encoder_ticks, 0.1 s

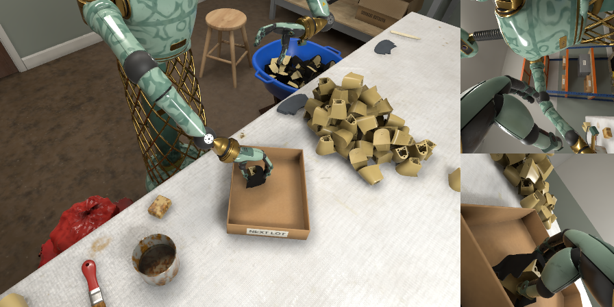R joints 82 10 32 48 69 -18 -145, 543 -67 37, 31 9 -95, 55 80 26, 35, tips 12 9 105, 18 60 105, 3 54 106. L joints 115 28 -2 75 -131 105 -9, 366 143 249, 18 -86 -48, 68 46 -57, 69, tips 12 2 104, 18 -80 106, 3 -80 105. Torso joints 683. Camera 852 -473 716, -47 45 -76, 69 72 0
2976,2166,2416,2598,2833,1842,400,35,12,9,105,18,60,105,3,54,106,3354,2362,2025,2906,557,3245,1950,69,12,2,104,18,-80,106,3,-80,105,683

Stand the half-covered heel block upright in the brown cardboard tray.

2974,2165,2415,2595,2833,1841,401,21,13,15,105,18,59,105,3,55,106,3354,2362,2025,2905,557,3245,1950,69,12,1,105,18,-80,106,3,-80,105,683
